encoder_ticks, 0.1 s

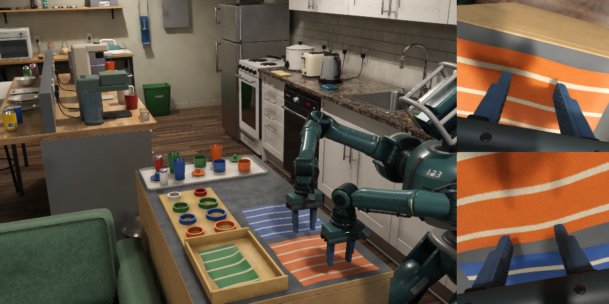R joints 115 27 -113 94 -67 74 -32, 477 -93 49, 1 7 -100, 100 4 1, 50. L joints 114 33 -112 98 -68 75 -28, 464 117 48, 0 -8 -100, 100 4 -1, 50. Torso joints 266. Base. Camera 1114 1222 811, -26 -91 -32, -96 29 -2
3353,2355,757,3117,1286,2890,1679,50,3347,2419,772,3168,1269,2905,1726,50,266,0,0,2048

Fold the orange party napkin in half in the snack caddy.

3347,2355,754,3119,1280,2883,1681,50,3341,2419,769,3170,1263,2899,1728,50,266,0,0,2048
